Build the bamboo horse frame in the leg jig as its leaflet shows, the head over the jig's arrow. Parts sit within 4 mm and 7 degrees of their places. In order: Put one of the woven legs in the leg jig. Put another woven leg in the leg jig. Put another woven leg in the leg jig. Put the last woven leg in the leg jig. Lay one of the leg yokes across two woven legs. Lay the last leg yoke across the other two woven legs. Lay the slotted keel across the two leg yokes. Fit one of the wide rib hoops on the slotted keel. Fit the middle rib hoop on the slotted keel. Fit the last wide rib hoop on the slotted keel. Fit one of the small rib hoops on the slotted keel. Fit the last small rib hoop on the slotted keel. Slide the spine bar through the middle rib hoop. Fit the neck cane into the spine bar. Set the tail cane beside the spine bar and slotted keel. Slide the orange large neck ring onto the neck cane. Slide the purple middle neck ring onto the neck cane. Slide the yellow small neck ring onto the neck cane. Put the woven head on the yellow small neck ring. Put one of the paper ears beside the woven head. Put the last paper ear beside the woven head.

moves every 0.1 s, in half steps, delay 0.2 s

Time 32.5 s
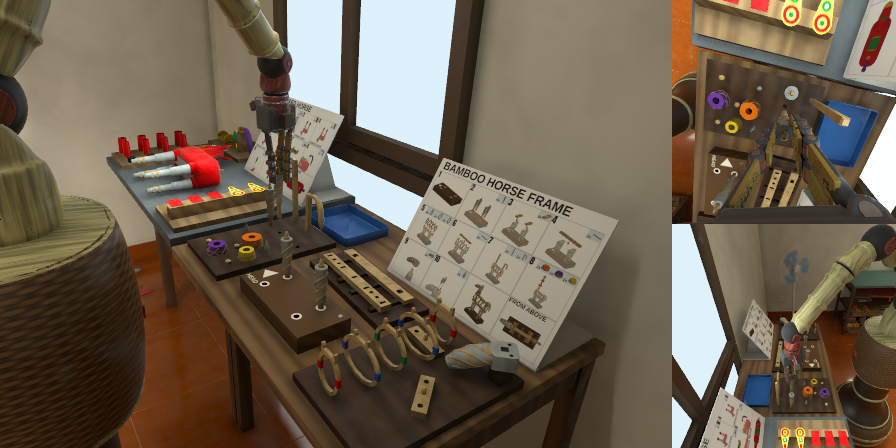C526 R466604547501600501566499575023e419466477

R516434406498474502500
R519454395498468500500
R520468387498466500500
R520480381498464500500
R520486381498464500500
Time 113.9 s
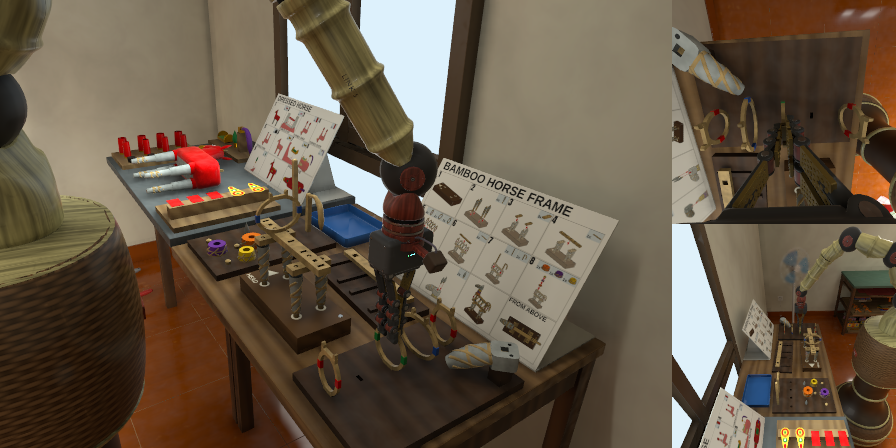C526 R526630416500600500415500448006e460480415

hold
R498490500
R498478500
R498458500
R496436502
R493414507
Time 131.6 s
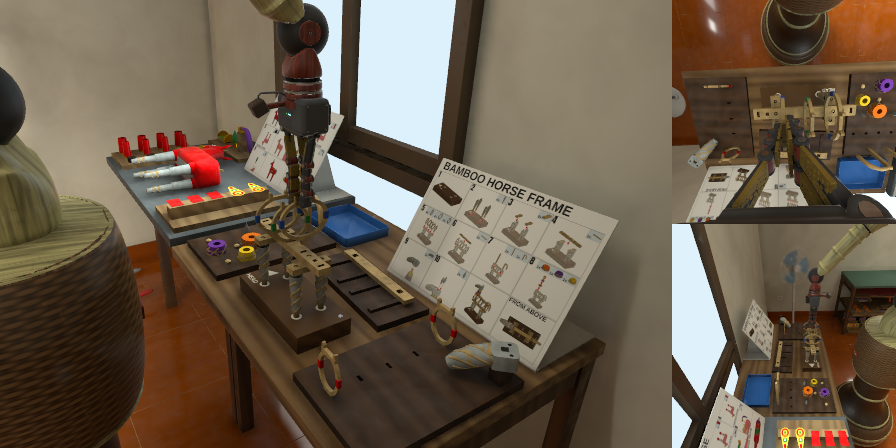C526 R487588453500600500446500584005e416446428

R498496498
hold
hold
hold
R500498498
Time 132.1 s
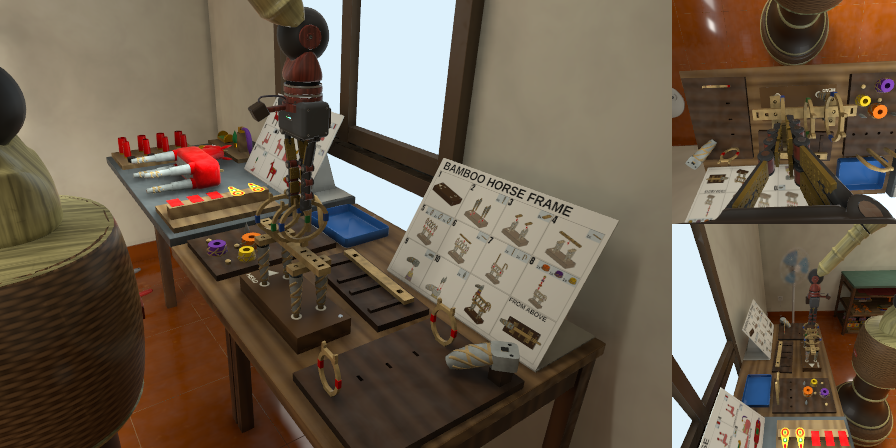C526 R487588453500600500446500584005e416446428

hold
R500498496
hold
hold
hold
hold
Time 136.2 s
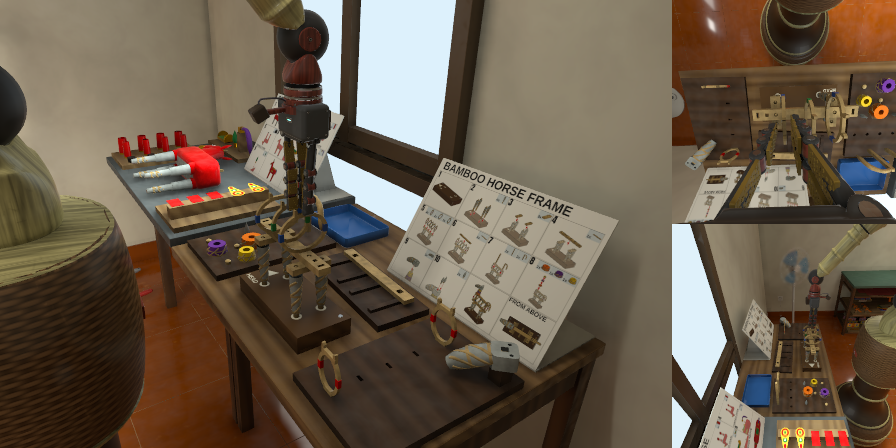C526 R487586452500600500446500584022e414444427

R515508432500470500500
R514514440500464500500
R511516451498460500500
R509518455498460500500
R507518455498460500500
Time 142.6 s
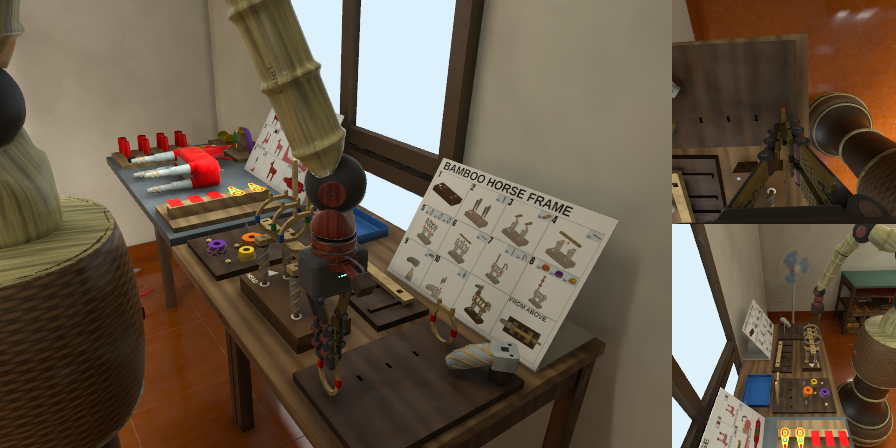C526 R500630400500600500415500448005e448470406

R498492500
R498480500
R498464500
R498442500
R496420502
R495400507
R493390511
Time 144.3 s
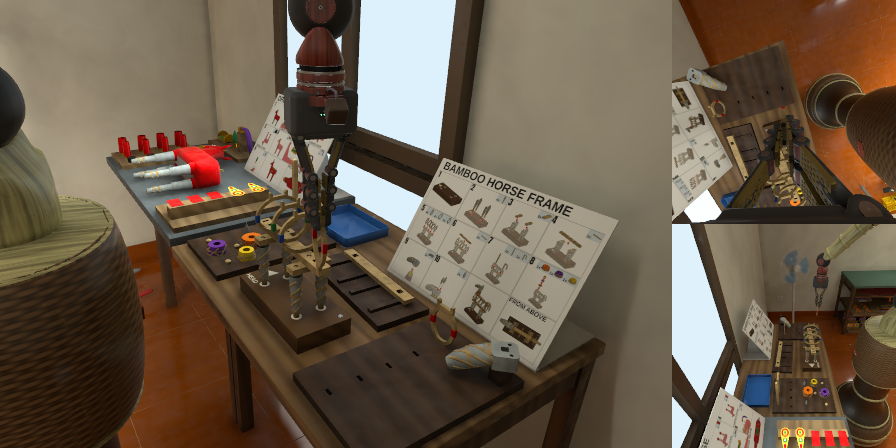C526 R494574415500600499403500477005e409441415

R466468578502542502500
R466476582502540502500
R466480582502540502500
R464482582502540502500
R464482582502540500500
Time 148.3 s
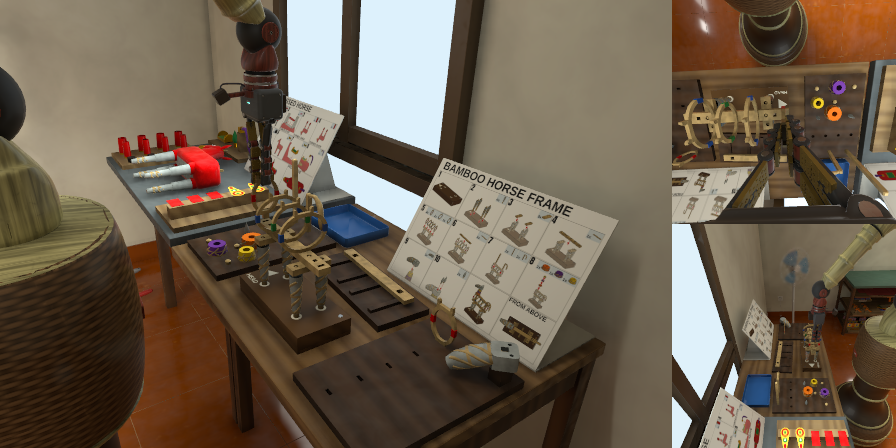C526 R465589488499600500446499584005e408446440

R500502498
R500506496
R500510496
R500510496
R498508496
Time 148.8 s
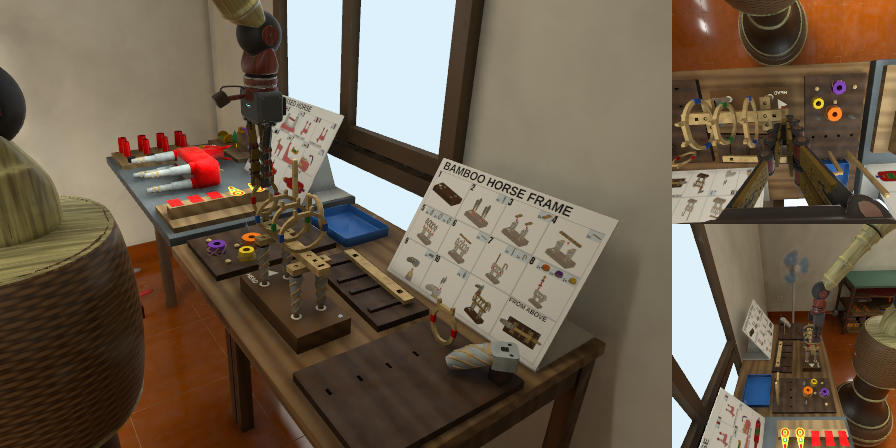C526 R465591488500600501446499584005e409446441

R498506496
hold
R500500498
hold
hold
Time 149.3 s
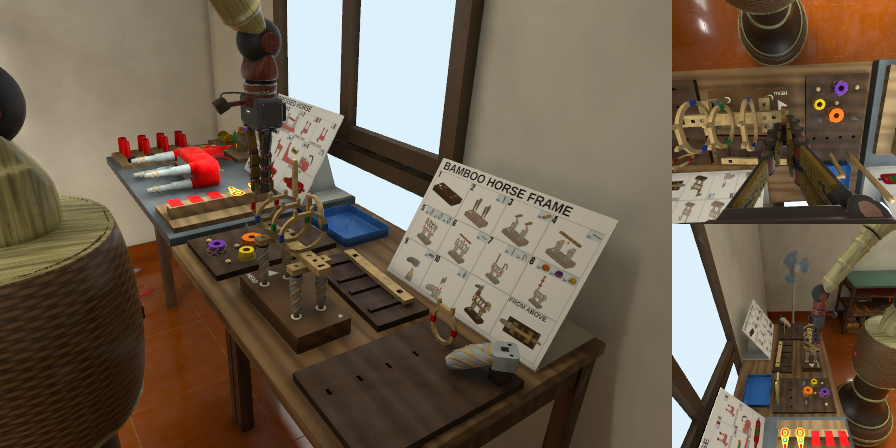C526 R465593487500600501446499584005e410447442

hold
hold
hold
R500496498500500500516
hold
hold
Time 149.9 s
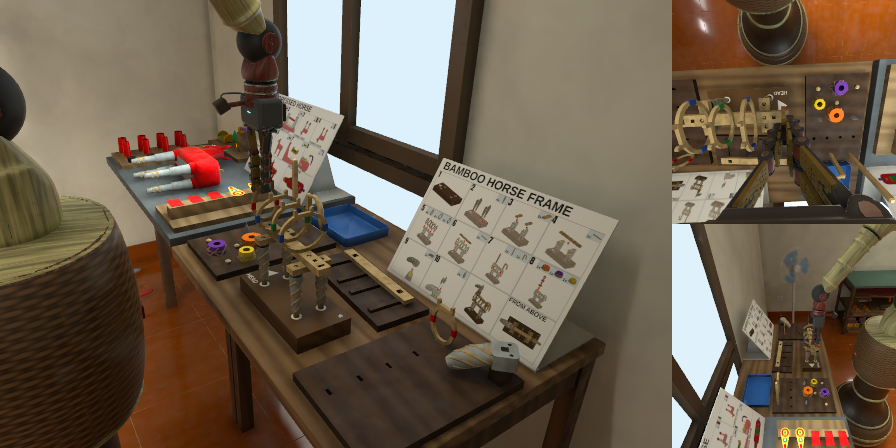C526 R465593488500600500446499584005e410447442

hold
hold
hold
hold
hold
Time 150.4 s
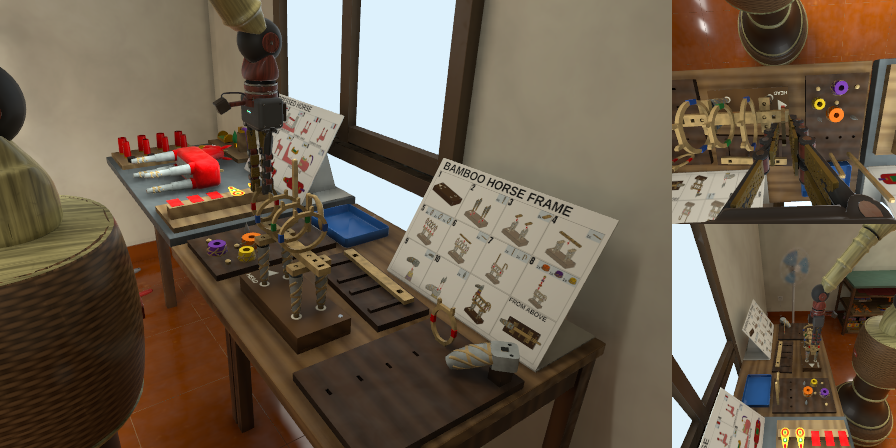C526 R465593488500600500446499584022e410447442

R498496496
R498482496
R500462496
R507444493
R517438486
R541448474500494500500
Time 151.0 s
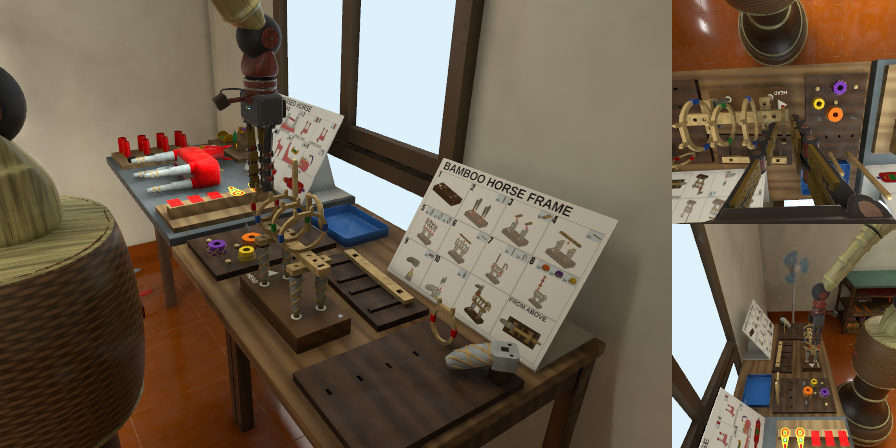C526 R465589487500600500446499584022e407445439

R570468456500486500500
R585488445500476500500
R585498445500468500500
R577506450500462500500
R571510452500460498500
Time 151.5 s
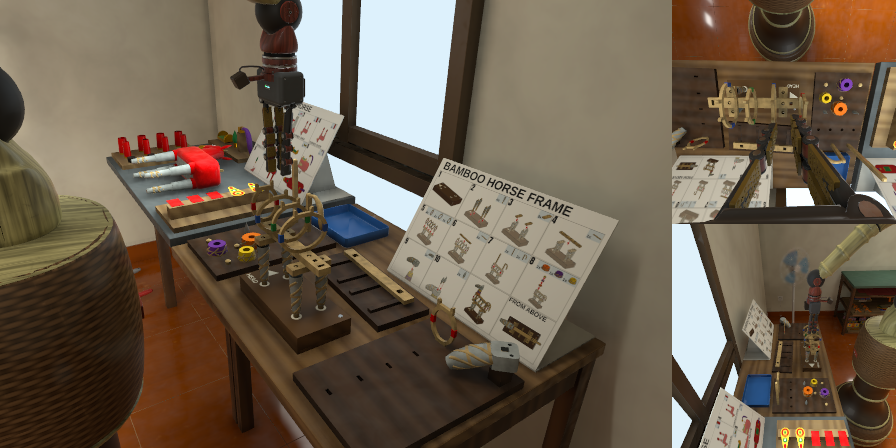C526 R479580479499600501437499578022e412444435

R569512453500460498500
R569512453500460498500
R569514453500460498500
R570514455500460498500
R570514455500460498500
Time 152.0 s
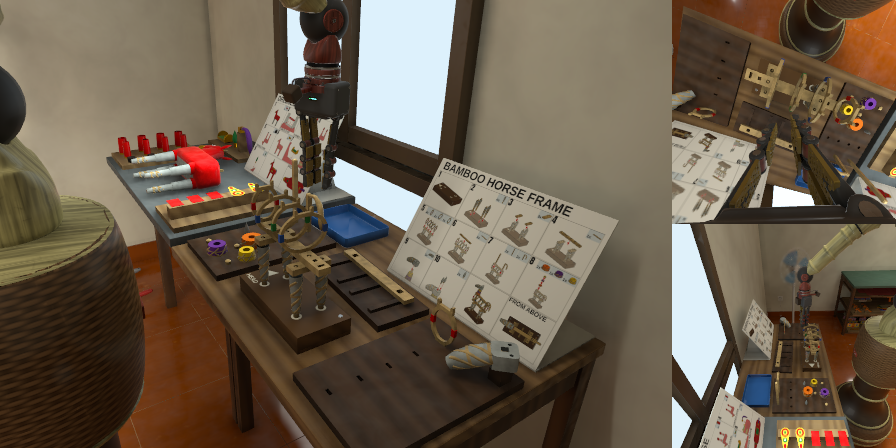C526 R498583467499600501414498551022e424449434

R570512455500460498500
R570514455500460496500
R570514455500460496500
R568514455500460498500
R568512457500460498500
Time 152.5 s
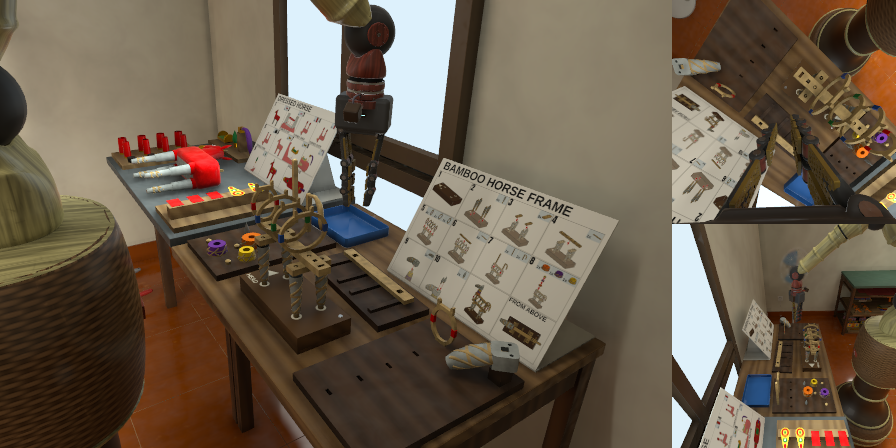C526 R516588456499600501402499519022e437456431

R568514457500460498500
R568518457500460498500
R566524457500460498500
R564530457500460498500
R560538462500460496500
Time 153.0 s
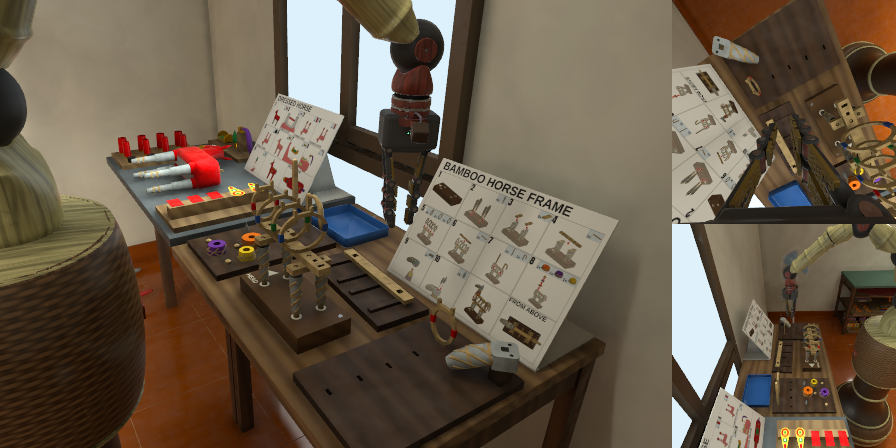C526 R534592444499600501401499483022e450465427

R558546462500462496500
R553560466500466496500
R547576471500472498500
R532582481500482498500
R519576488
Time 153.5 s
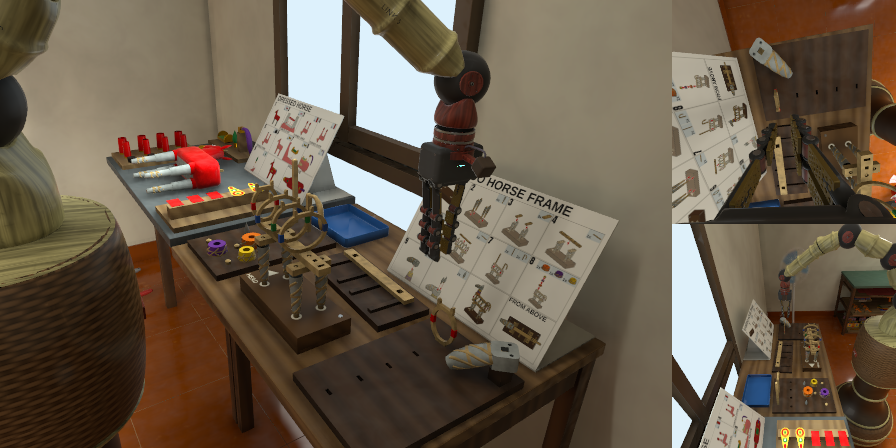C526 R549605434499600500412500452022e463479424

R506556495
R498536498
R498514500
R496504500500500498500
hold
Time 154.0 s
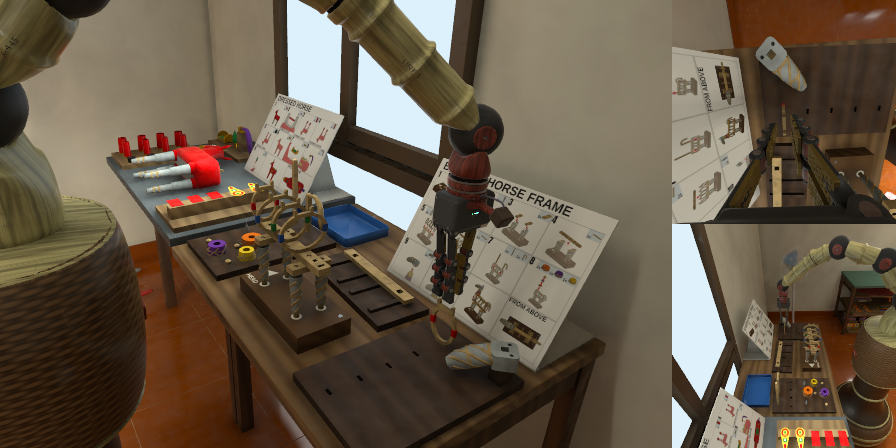C526 R553620432500600500415500448022e469488423

hold
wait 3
R496494502
R496494504
hold
R496496502
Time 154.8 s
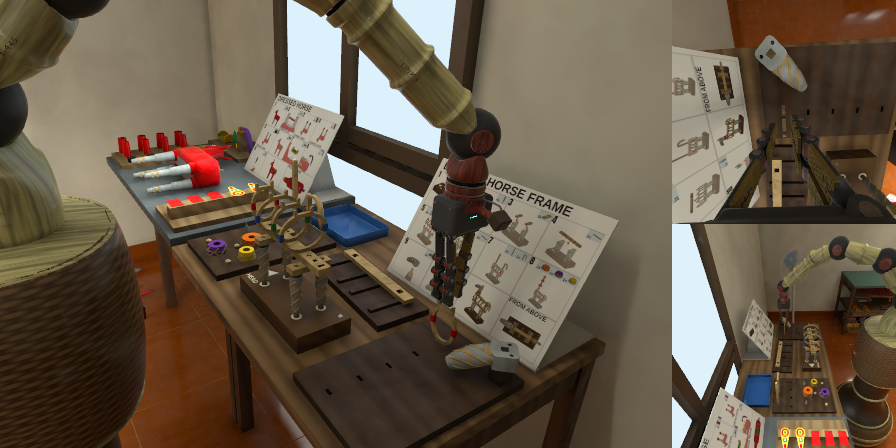C526 R553621432500600500415500448022e469488423

hold
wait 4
R498510500
R498524498
R496536498
R496534500
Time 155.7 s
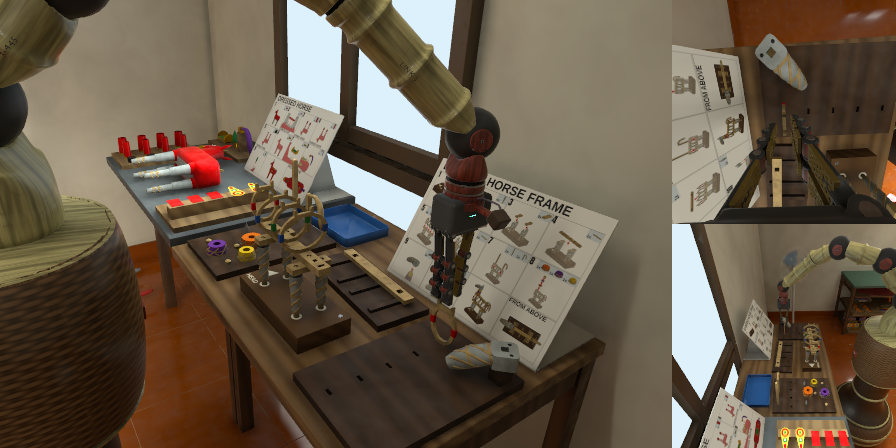C526 R553622433500600500415500448022e470490424

R496526500
R496516500
R496506500
hold
R498496500
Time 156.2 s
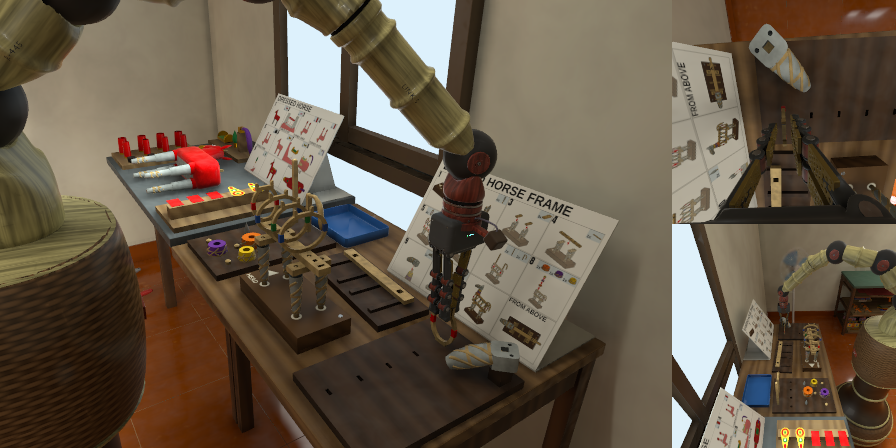C526 R553630432500600500415500448022e471494424

hold
hold
R498496500500500500478
hold
hold
R496496500
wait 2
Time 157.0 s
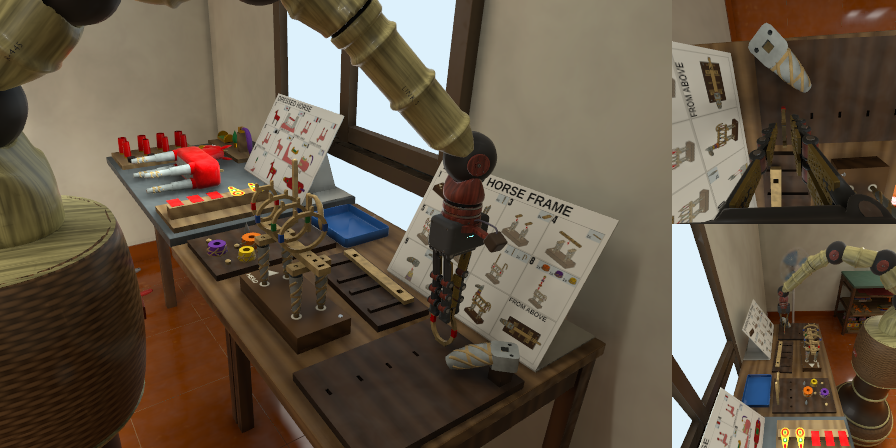C526 R553630432500600500415500448016e471494424

hold
hold
hold
hold
hold
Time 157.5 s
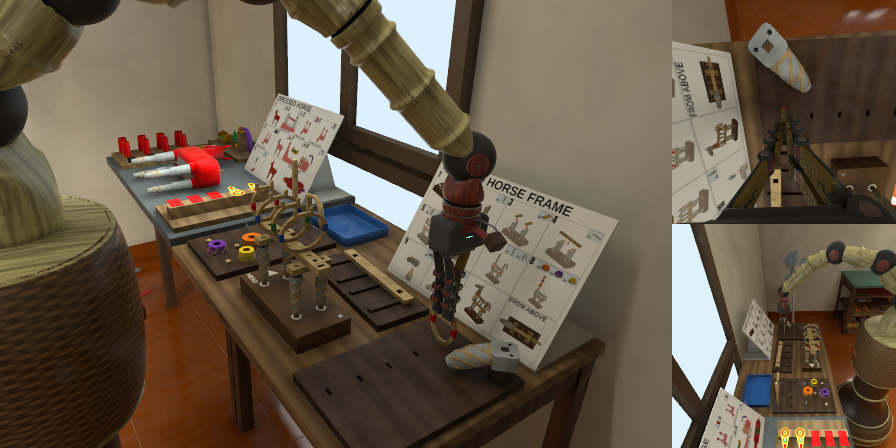C526 R553630432500600500415500448006e471494424

hold
R498488500
R498476500
R492458501
R482440502
R468430505500510500500
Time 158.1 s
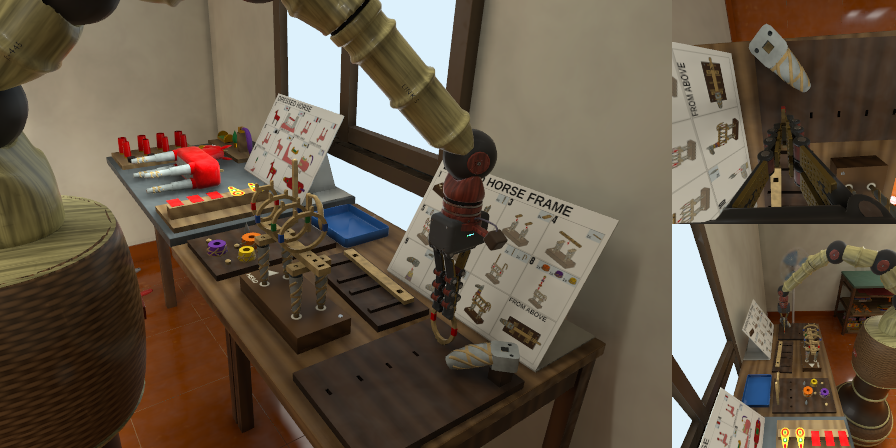C526 R553628432500600500415500448005e470491424

R456430507498524500500
R450442507498534502500
R454452507500538502500
R458460506500540502500
R458466506500540500500
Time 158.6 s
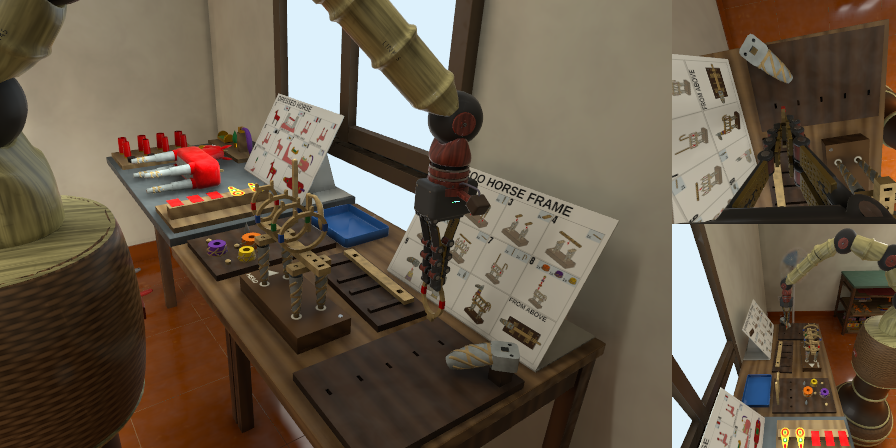C526 R544613433501600500407500463005e461477424

R456466507500540500500
R456466507500540502500
R456464507500540502500
R456468507500540502500
R454468507500540500500
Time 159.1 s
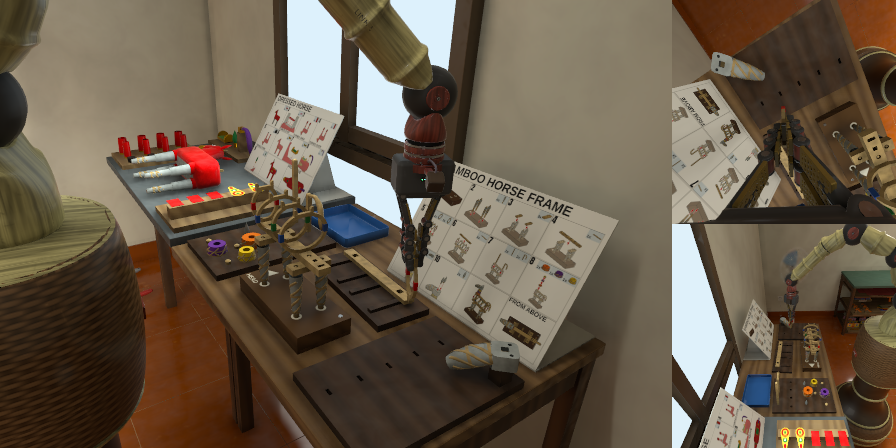C526 R534605435501600500400501497005e452468424

R454468505500540500500
R454468505500540500500
R454468507500538502500
R454470507500538502500
R454470507500540502500
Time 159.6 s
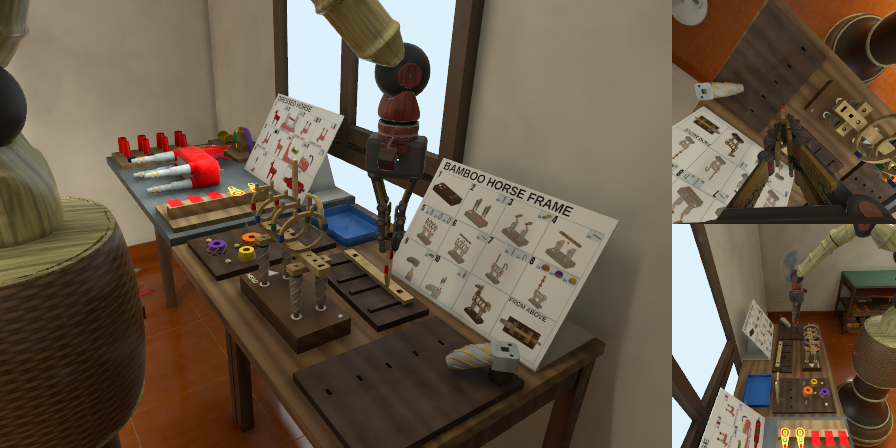C526 R523597436501600500405501532005e442460424

R454472507500540502500
R454470505500540502500
R454472505500540500500
R452472505500540500500
R448474507498538502500
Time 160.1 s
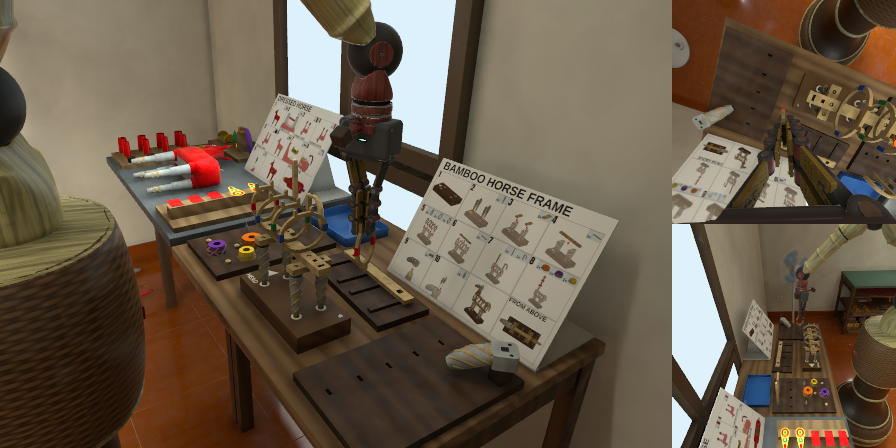C526 R512591438500600500422500562005e432453424

R447472508500536502500
R447478508500528500500
R448486505500518500500
R458500504
R478512502500502502500
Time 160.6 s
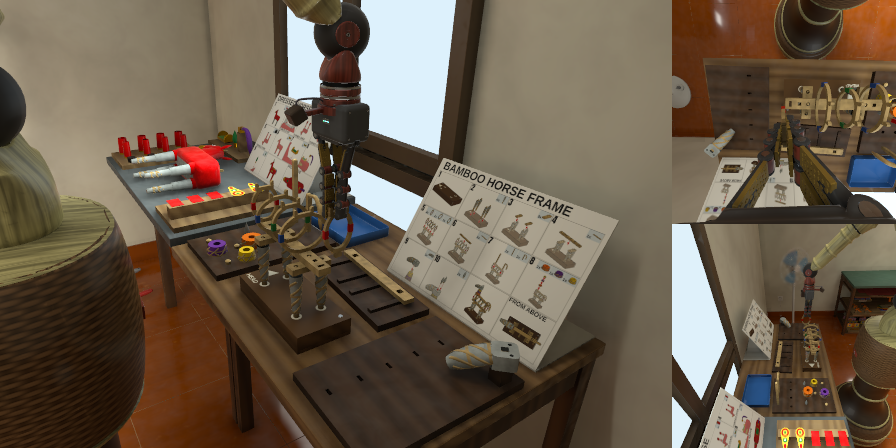C526 R499585440501600500444501583005e421447423

R492516501
hold
hold
hold
hold
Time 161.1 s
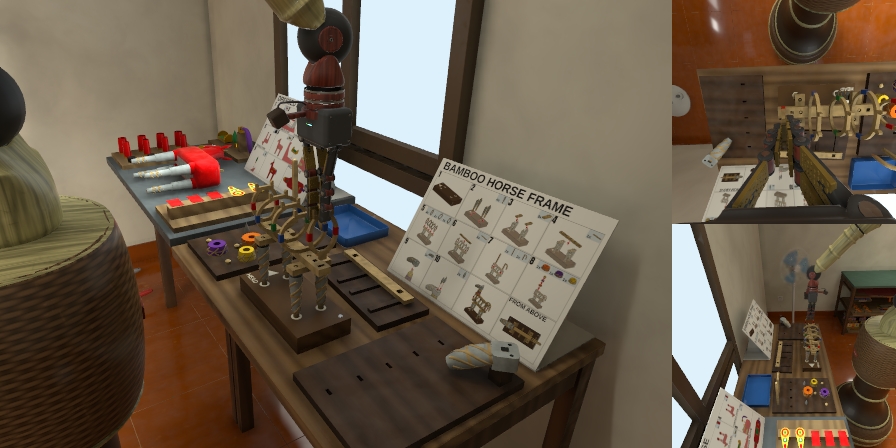C526 R496588440500600500445500584005e421447424

hold
hold
R500498498
R500498498
R500498498
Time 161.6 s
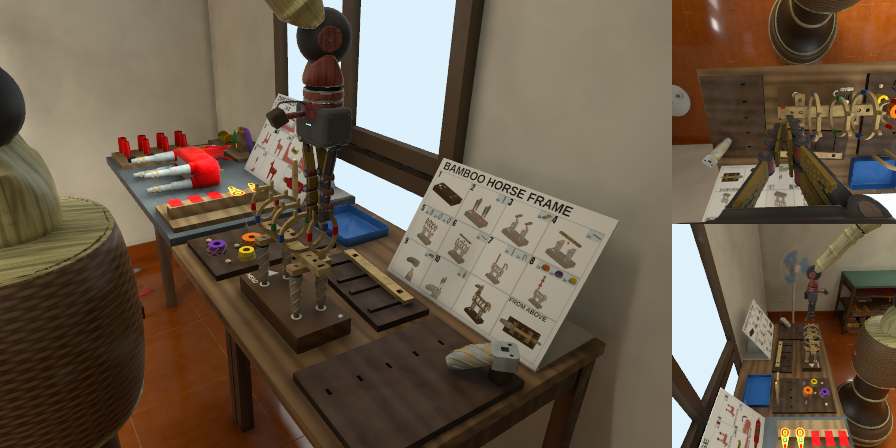C526 R496588440500600500445500584005e421447424

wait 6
R498498498
R496502498
R496506496
R496506496
R496504496
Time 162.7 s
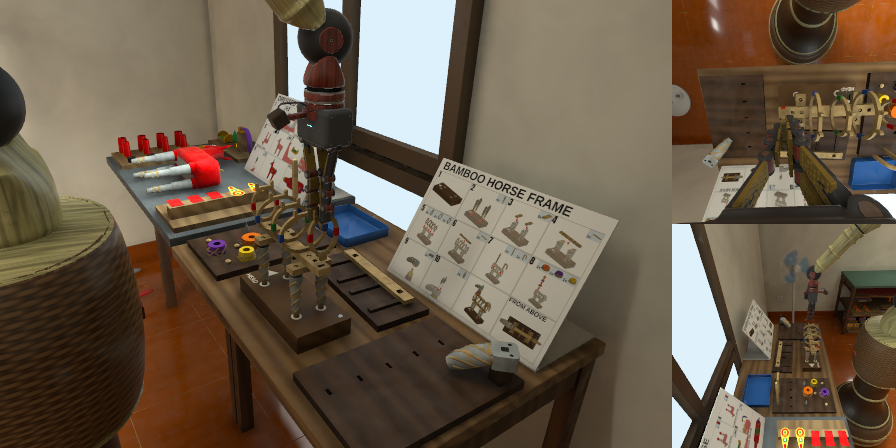C526 R496588440500600500445500584005e421447424

R496502498
R498500498
R500500500
R500504500
R498508500
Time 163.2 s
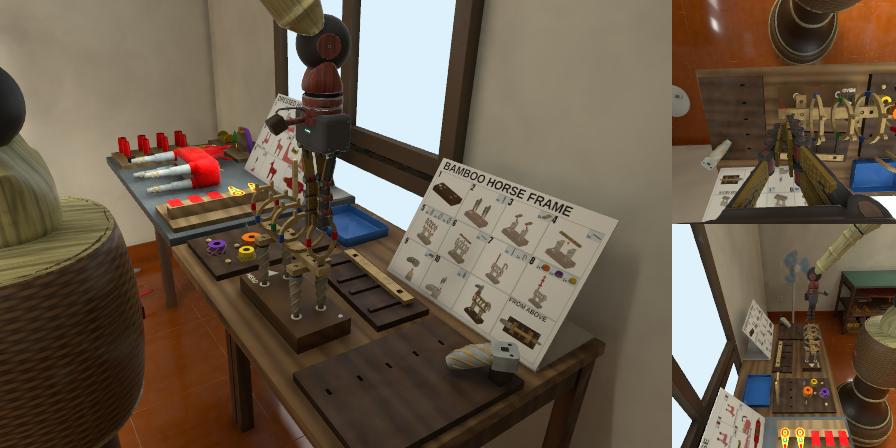C526 R495590440500600500445500584005e422448424

R496510498
R496510498
R498508498
hold
hold
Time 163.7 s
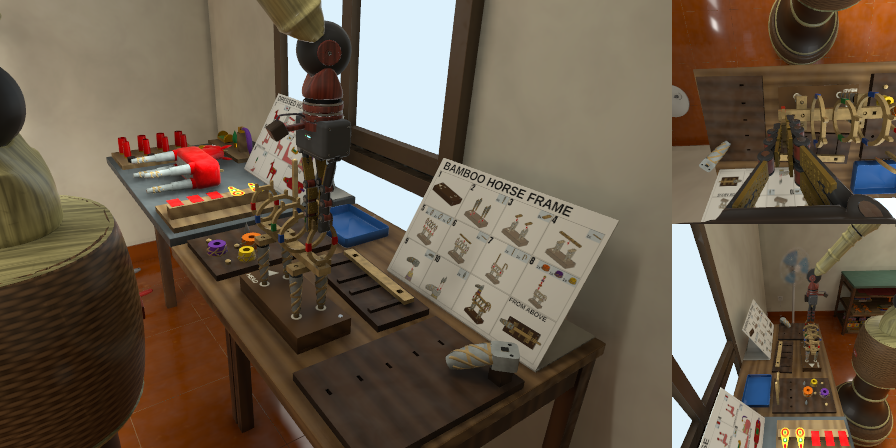C526 R495593440500600500445500584005e423449424

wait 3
R498498500500500500531
hold
hold
R498498498
hold
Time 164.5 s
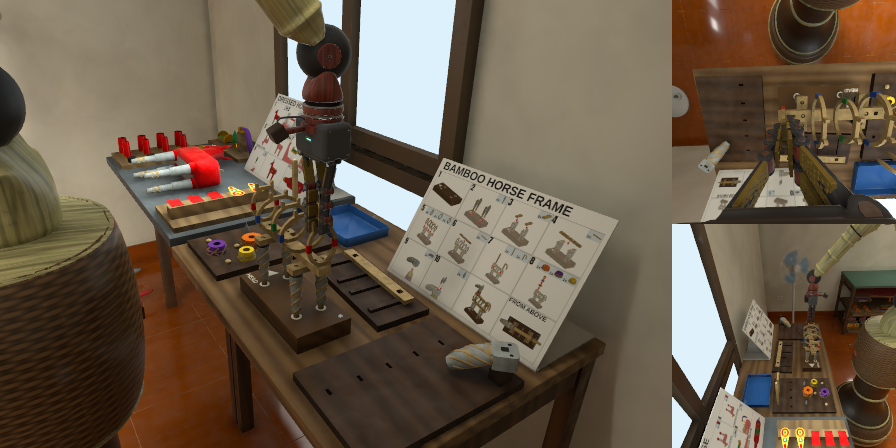C526 R495593440500600500445500584007e424449424

hold
hold
hold
hold
hold
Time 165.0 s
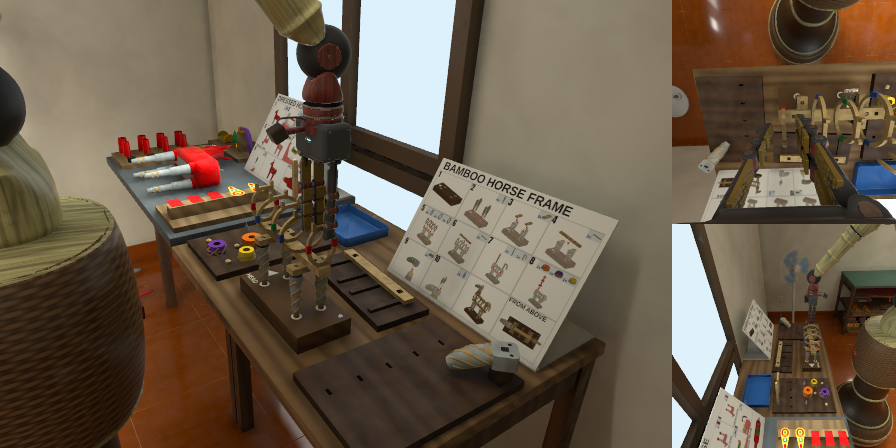C526 R495593440500600500445500584037e424449424

R498490500
R498470500
R498452502
R501442510
R507448529500498500500
R518468558500490500500
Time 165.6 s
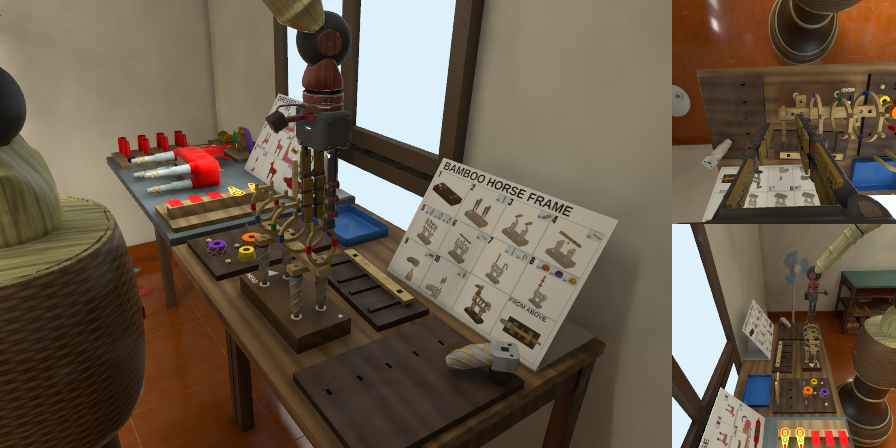C526 R495586440500600500445500584037e419446423

R524490580500480500500
R527506582500470500500
R522512572500464500500
R517514563502462500500
R516514561502460500500
